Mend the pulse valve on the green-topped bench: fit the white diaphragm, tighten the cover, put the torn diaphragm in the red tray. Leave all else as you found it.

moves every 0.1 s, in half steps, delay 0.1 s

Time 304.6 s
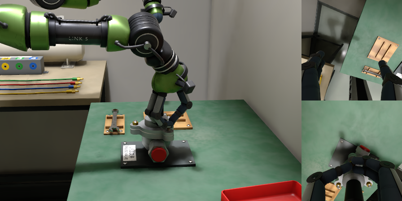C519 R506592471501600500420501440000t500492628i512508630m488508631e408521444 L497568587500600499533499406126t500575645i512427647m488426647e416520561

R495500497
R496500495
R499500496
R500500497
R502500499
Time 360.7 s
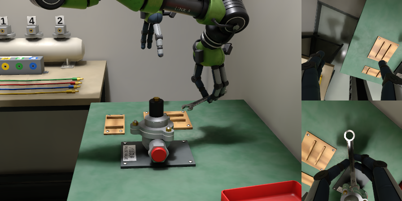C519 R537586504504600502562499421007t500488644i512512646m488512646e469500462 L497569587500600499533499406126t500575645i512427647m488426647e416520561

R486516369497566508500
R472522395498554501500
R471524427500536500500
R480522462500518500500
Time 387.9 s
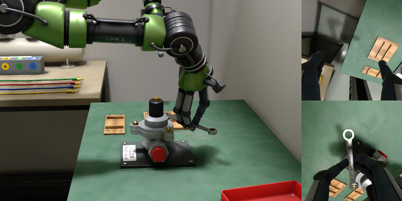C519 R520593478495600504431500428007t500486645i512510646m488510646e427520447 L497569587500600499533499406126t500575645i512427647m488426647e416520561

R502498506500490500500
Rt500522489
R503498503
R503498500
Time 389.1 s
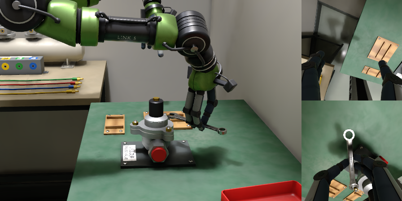C519 R526592476495600504434500425007t500486644i512511646m488510646e434519448 L497569587500600499533499406126t500575645i512427647m488426647e416520561

R509466498500498500500t500522489i500484493m500481491
R506470513500486500500
R506482534500470500500
R510492560500450500500
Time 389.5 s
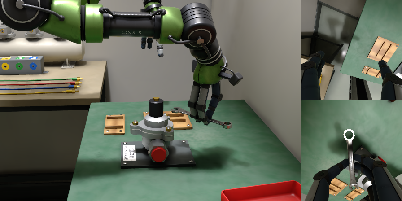C519 R528587477495600504438500422007t500486644i512511646m488510646e436518448 L497568587500600499533499406126t500575645i512427647m488426647e416520561

R511496580500436500500
R515494590502426499500
R512494596502424499500
R503494592503422500500
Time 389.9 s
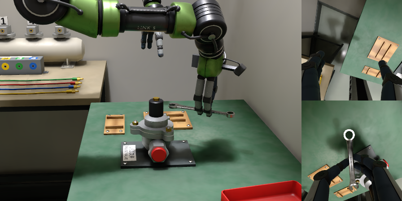C519 R530586490494600501470499404007t500486644i512511646m488510646e447514453 L497569587500600499533499406126t500575645i512427647m488426647e416520561

R491494587501422502500
R472494577501422502500
R457496572501424502500
R446498569503424500500
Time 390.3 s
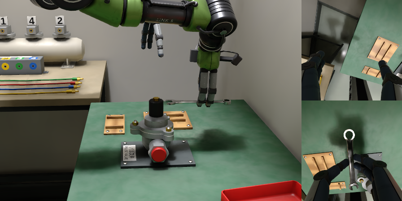C519 R528586505494600499516500401007t500486644i512511646m488510646e455509461 L497569587500600499533499405126t500575645i512427647m488426647e416520561

R441498567503422500500
R439496561500422500500
R432496553500422500500
R423498543503424497500
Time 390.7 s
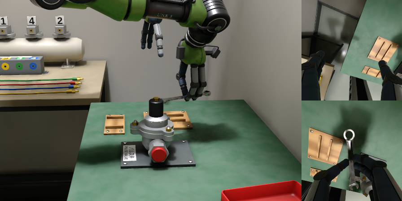C519 R518586516495600497558500419007t500486644i512511646m488510646e456507467 L497569587500600499533499406126t500575645i512427647m488426647e416520561

R417498532505424493500
R409498523508424485500
R407498518513422478500
R404498512515422471500
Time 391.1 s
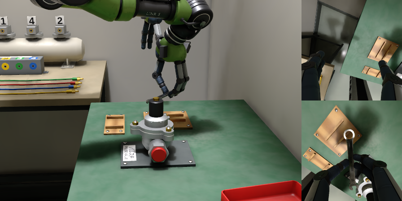C519 R505586522503600499588497453007t500486644i512511646m488510646e445512467 L497569587500600499533499406126t500575645i512427647m488426647e416520561

R405498503515424468500
R406498492515424466500
R407498478512426465500
R409500468508426464500
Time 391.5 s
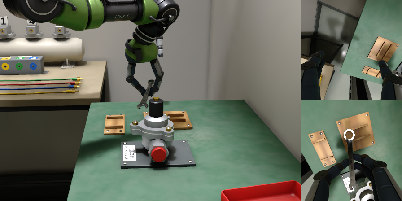C519 R489586522519597513598482495007t500486644i512511646m488510646e427519458 L497569587500600499533499406126t500575645i512427647m488426647e416520561

R408500461502426466500
R411500458495426470500
R415498454489428475500
R423498445483428478500
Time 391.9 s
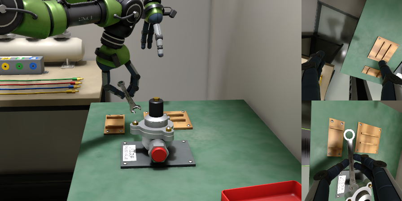C519 R474586516529592525586463536007t500486644i512511646m488510646e412521445 L497569587500600499533499406126t500575645i512427647m488426647e416520562

R432498434480430477500
R440500425477430477500
R445500418476430476500
R449500417470428481500
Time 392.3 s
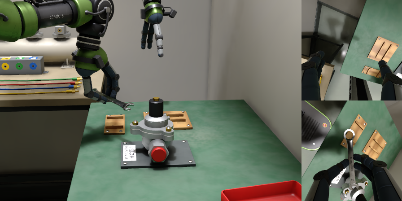C519 R463586505530591527557459571007t500486644i512511646m488510646e402520432 L497569587500600499533499406126t500575645i512427647m488426647e416520562

R455500415467428486500
R468500414462428490500
R481504411461428494500
R497506408459428499500
